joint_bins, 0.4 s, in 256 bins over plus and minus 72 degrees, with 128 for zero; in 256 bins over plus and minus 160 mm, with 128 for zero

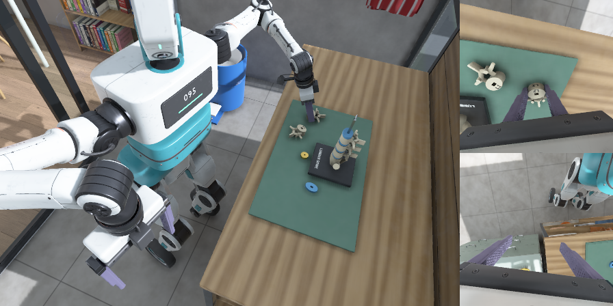R joints -9 117 33 109 -57 101 -148, 347 -371 280, 0 0 -100, 0 100 0, 128. L joints 102 99 -113 129 63 -75 67, 361 463 28, 29 19 -94, -54 84 0, 44. Torso joints 360. Base. Camera 600 -444 889, -35 50 -79, 80 60 2

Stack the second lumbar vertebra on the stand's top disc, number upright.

128 128 128 128 128 128 128 255 131 128 135 129 134 120 126 76 128 128 128 128
